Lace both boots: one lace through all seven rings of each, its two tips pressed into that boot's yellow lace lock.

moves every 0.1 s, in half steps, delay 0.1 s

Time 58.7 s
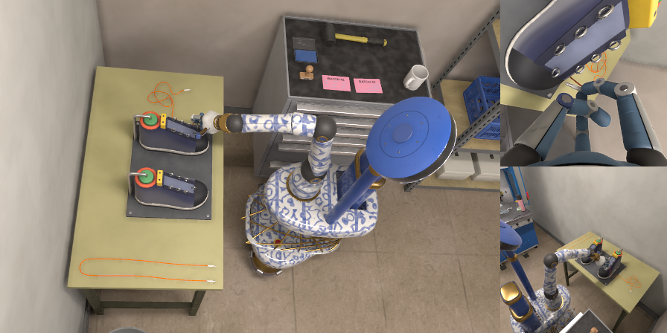C561 R521944530444571543487441580013t500528600i508501635m492501635e632875492

hold
R503500503503500503500
hold
hold
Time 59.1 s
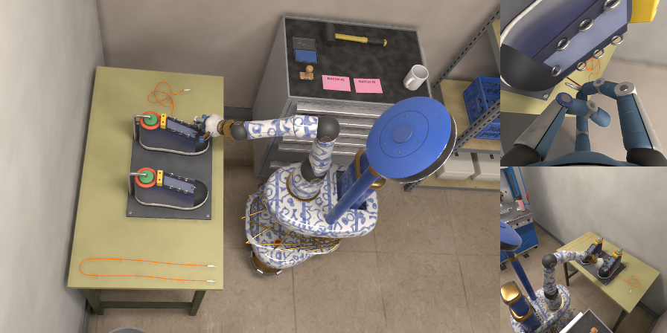C561 R522946531440564548492435576013t500528600i508501635m492501635e634874492

hold
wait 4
R499502501
R496508501497502500500
R491516502494502500500
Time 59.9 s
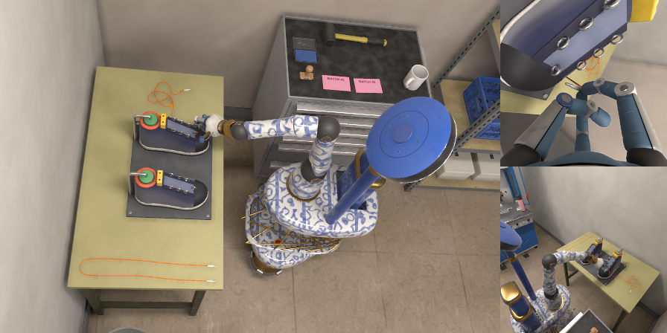C561 R522946531440564548492435576013t500528600i508501635m492501635e634874492

R489520502493502501500
R490522501493502501500
R493522498493502501500
R496522496490500498500
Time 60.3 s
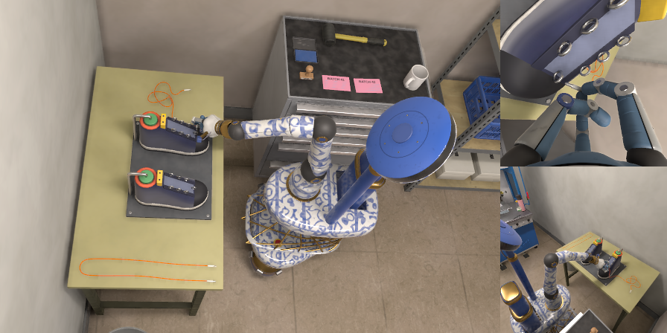C561 R520950531440566546493439579013t500528600i508501635m492501635e630875492

R498518491486496497500
R500512489480494496500
R503510489476492498500
R503510489476492498500
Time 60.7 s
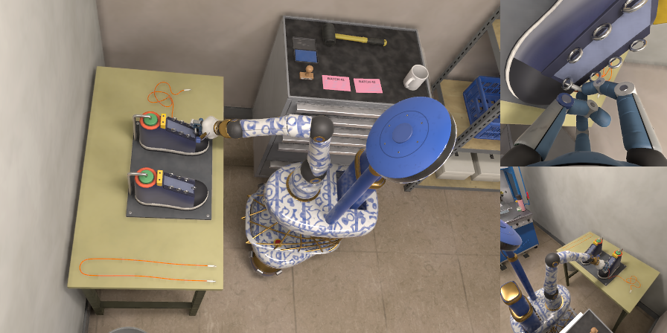C561 R520955529441571538491448585013t500528600i508501635m492501635e629875492

R502508487479492498500
R502506487483494499500
R502504490489496500500
hold
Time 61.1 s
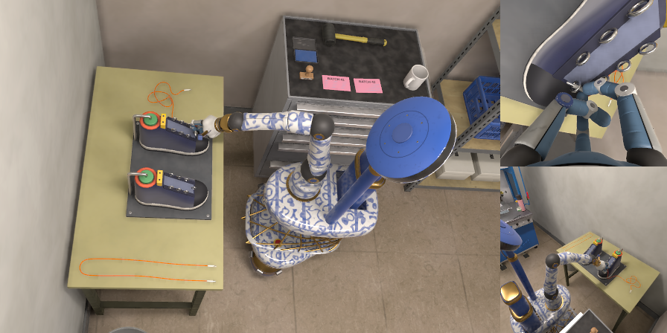C561 R520956527440576523486461591013t500528600i508502636m492502636e629875494

hold
R500500500499500499500
hold
hold
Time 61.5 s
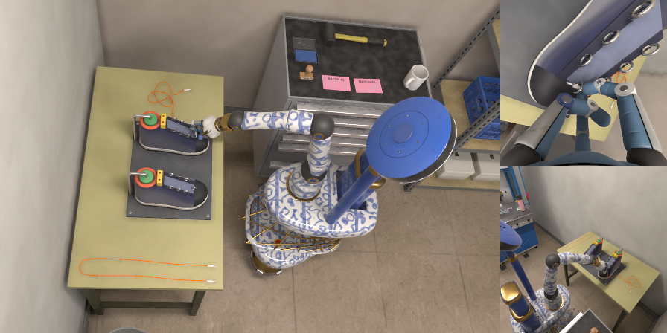C561 R520957526440577520485464592013t500528600i508502636m492502636e629875495

Rt500499501
Ri493499496m507499496
Rt500499500
Rt500500499
hold
Rt500500499
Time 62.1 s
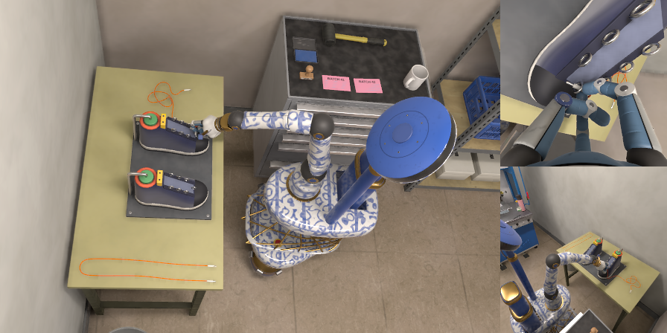C561 R520957526440578520484464592013t500527600i508502636m492502636e629875495

Rt500499500i503502502m497502502
Ri502501500m498501500
hold
Rt500500499i504502502m496502502
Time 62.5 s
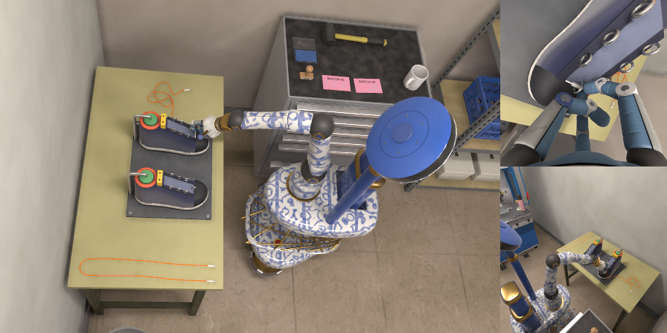C561 R520957526440578520484464592014t500527600i509503636m491503636e629875495

Ri503503502m497503502
Ri503503502m497504502
Rt500500499i503503502m497504502
Ri503503502m497503502
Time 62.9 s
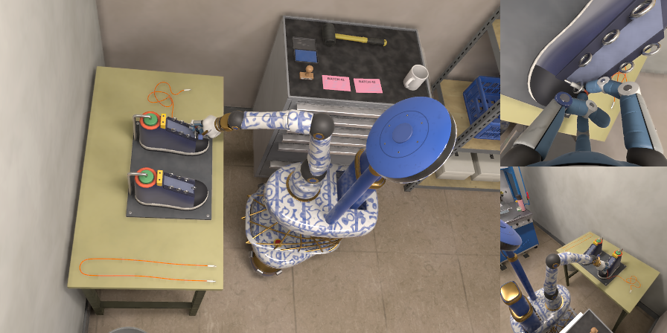C561 R520957526440578520484464592020t500527599i512506638m488506638e629875495

Rt500501500i503503502m497503502
Ri503503502m497503502
Rt500499500i503503502m497503502
Rt500499501i504502502m496502502
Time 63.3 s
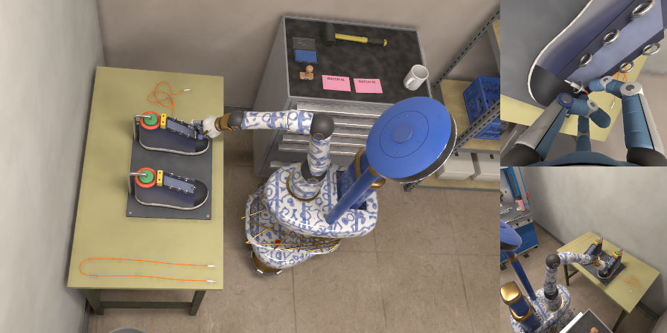C561 R520957526440578520484464592026t500527599i516509640m484509640e629875495

Ri504502502m496502502
R501498499t500490515i488493491m512493491
R503494500t500464532i492495491m509495491
R506490500t500461529i498499492m502499492
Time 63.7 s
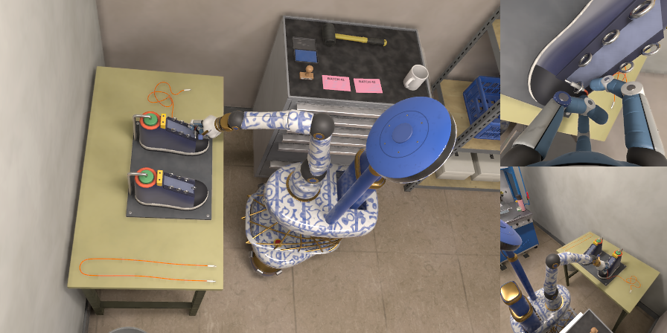C561 R520957526440578520484464592018t500522607i513508638m487508638e629875495

R510486499500504500500
R513482496500508497500t500482508
R510484491499516493500t500492503
R506490489499524490500t500496501
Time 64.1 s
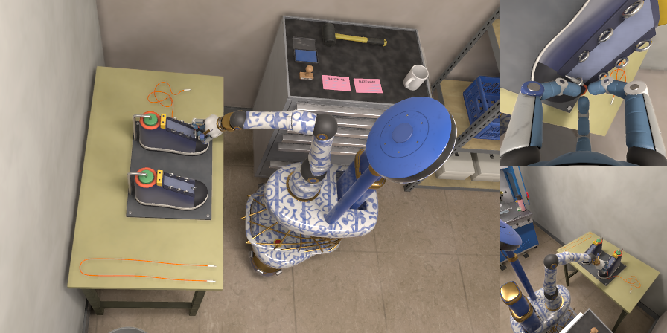C561 R523953525442578523488464593016t500485632i514508633m486508633e632875494

R500496489502524490500
R500500492502518493500
R500502494500510497500
hold
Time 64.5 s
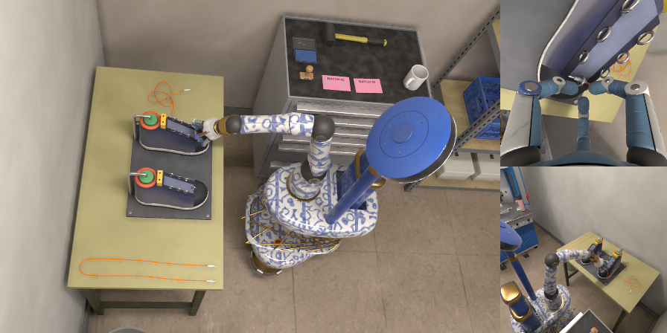C561 R523953523451582531500465594018t500482632i515509633m485509633e630875493

hold
Rt500505504
Rt500511505
Rt500517497
Rt500522487
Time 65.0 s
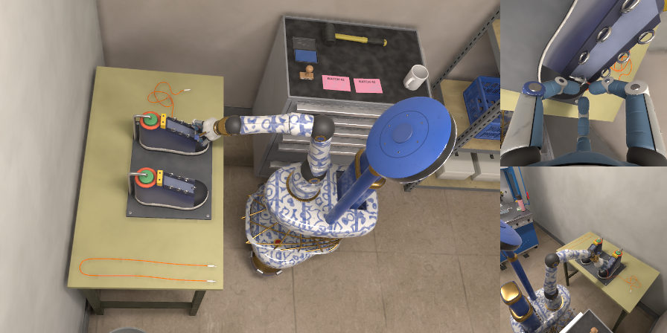C561 R523953523451582531501465594015t500487636i515509633m485509633e630875493

Rt500521485
Rt500519483
Rt500517482
Rt500515481
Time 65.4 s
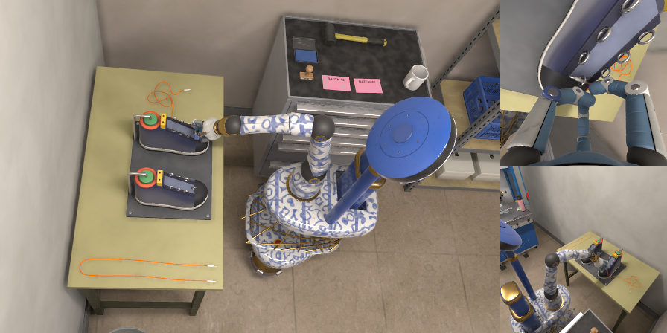C561 R523953523451582531501465594015t500512621i515509633m485509633e630875493

Rt500510487
hold
Rt500502497
Rt500501499
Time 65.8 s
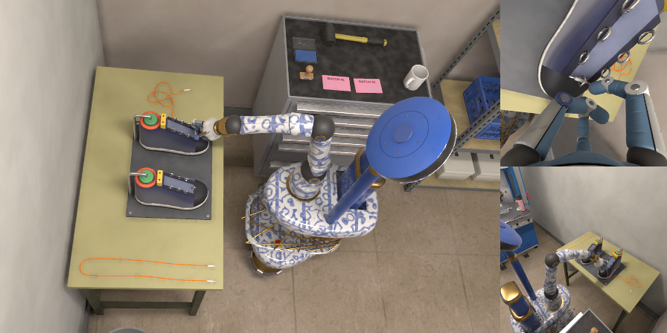C561 R523953523451582531501465594025t500527603i515509633m485509633e630875493

hold
R497506497501498499500t500500501
R496512493501496499500
R493520487503494500500
R492526486503494500500
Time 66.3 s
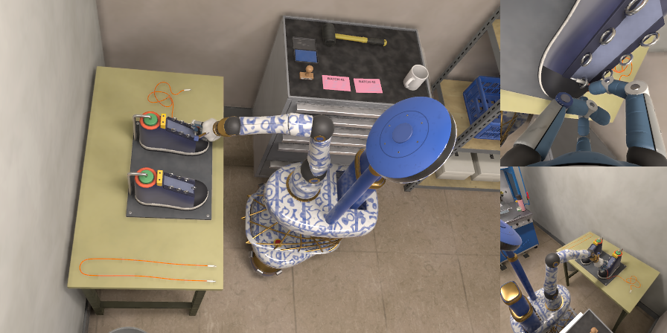C561 R523954523451582531499464593025t500528603i515509633m485509633e629875493

R491528490503496500500t500500498
R487524495
R490514498t500500498
R494508500
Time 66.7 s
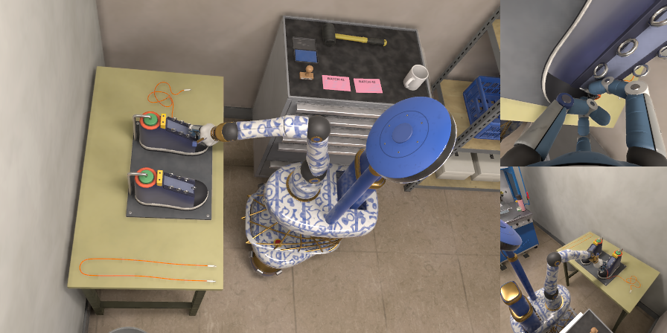C561 R521960520450581531497462593025t500528601i515509633m485509633e625876492

hold
Rt500500501
hold
Rt500500502
Ri492495502m508495502
hold
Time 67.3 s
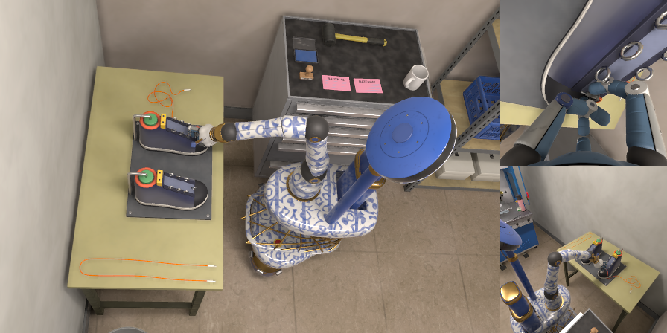C561 R520961520450581531497462593025t500528602i515508633m485509632e624876492

Rt500500498m506496501
Ri500499502m500500502
Ri503500502m498501502
Ri504500503m497502503
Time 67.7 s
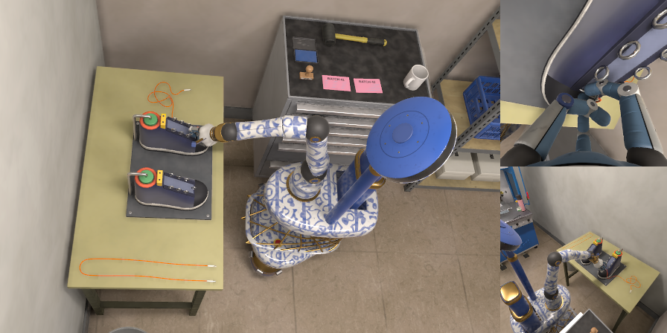C561 R520960520450581531497462593016t500528601i509505635m491505635e625876492

Ri505500503m496502503
R497506500t500500501i506500503m495502503
Ri507500504m494502504
Rt500500502i508500504m493501504
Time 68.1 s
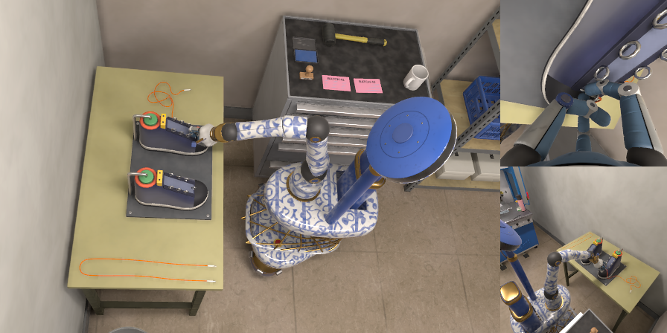C561 R520960520450581531497462593017t500528601i509506635m491505635e625876492

Rm492501504
Ri509499504
hold
hold
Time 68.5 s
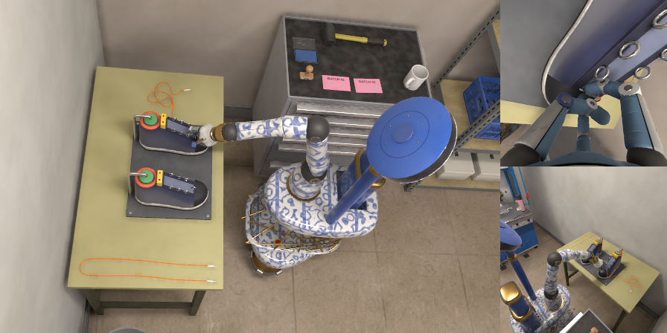C561 R520960520450581531497462593019t500528603i511505635m489506636e625876492

R497506500
R499504501
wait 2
Ri491498501m509496501
Ri488497497m511495497
Ri489497497
Ri495498499m504498499
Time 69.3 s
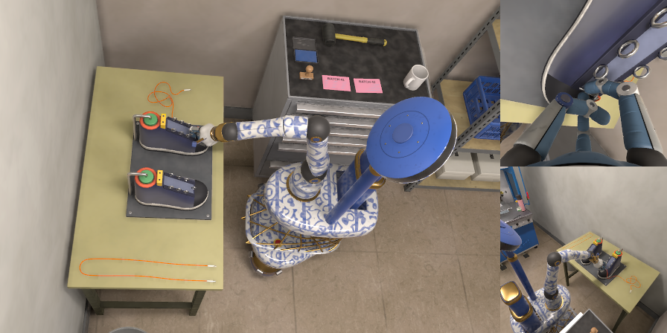C561 R521960520450581531497462593015t500528603i509503636m492504637e625876492

Rt500500498i496498499m504499499
hold
Ri497498499m503500499
hold
Ri498498500m502501500
Rt500500501
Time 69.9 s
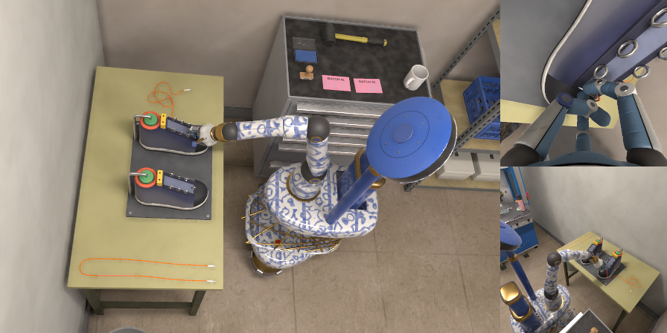C561 R521960520450581531497462593014t500528601i508503637m492503637e625876492

Ri499497500
Rt500500501i500497500m501501500
Rt500500501
Ri501497501m501501501
Rt500500499m500501501
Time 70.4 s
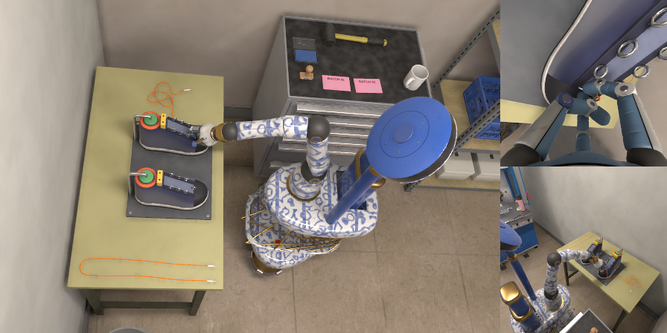C561 R521960521450581531497462593014t500528602i509503637m492503637e625876492

Rt500500498
R497508497i502497501m499502502
R497506494m498502502
R501504483500498497500i503496501
R507500469t500500501i503496501m497501502
R516496453503490492500t500500502i504497502m498499502
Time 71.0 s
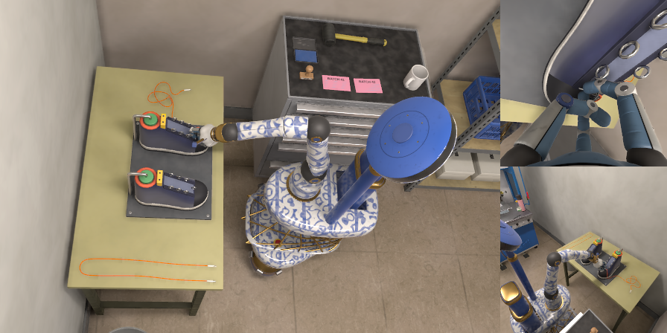C561 R521960519450581531496462593015t500528600i509502637m491505638e626876492

R520492433508474479500i505497502m500499502
R527500426511454465500i491501495m510496495
R533510421512434457500i489501495
R537528420509422451500t500500498
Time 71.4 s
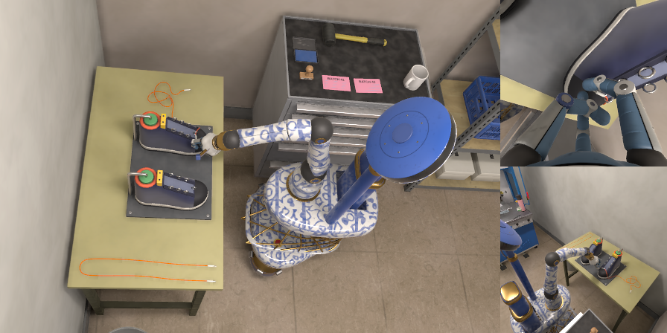C561 R526959506457586527473460587016t500528602i511500638m491504640e628876491

R540546422506418451500
R538556435500426459500
R532562452497444470500
R512558481498466483500
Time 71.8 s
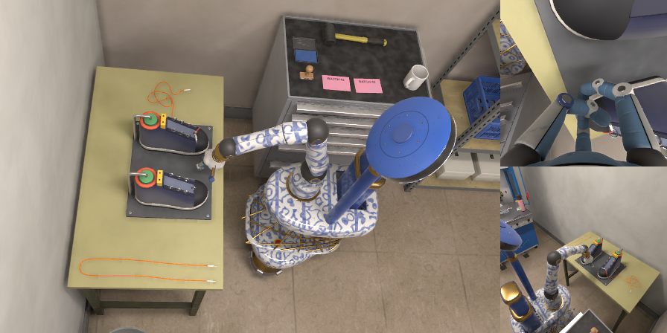C561 R534968489476596512420474553011t500528600i506501636m494502638e623877490

R490548509499486493500t500500501
R476534527t500500502
R470522533
R478514526
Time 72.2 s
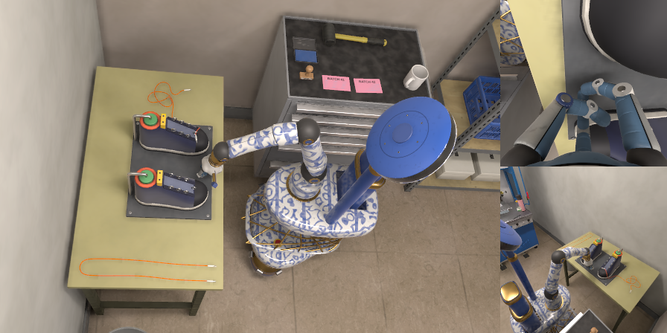C561 R533979489483598508411481540011t500528601i506501636m494502638e616879490

R488510514
R497506506t500500498
R500504503500500500500
hold
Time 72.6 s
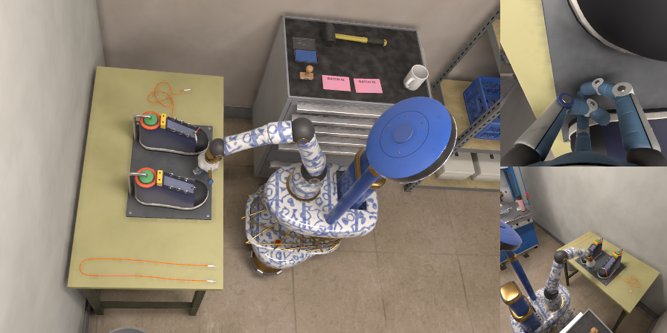C561 R530981493483598508411481540010t500528602i506500636m495501636e612881491

hold
Rt500498504i495500497m504499497
Rt500472529i500503497m499502496
Rt500462531i505506497m493505497
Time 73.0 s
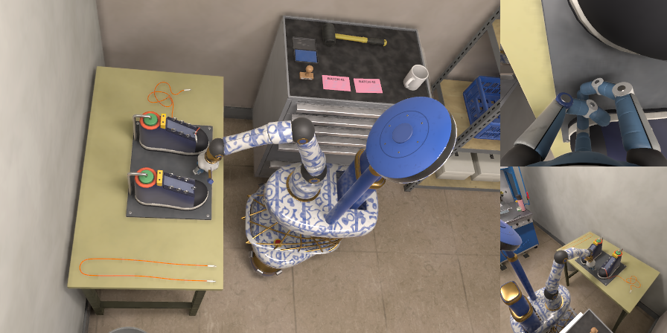C561 R530981493483598508410481540009t500527603i506499635m495501636e612881492

R500502500t500462523i510508498m489507497
R500498500t500478510i508507499
R500492500t500484507
R500484500t500493502m498502500
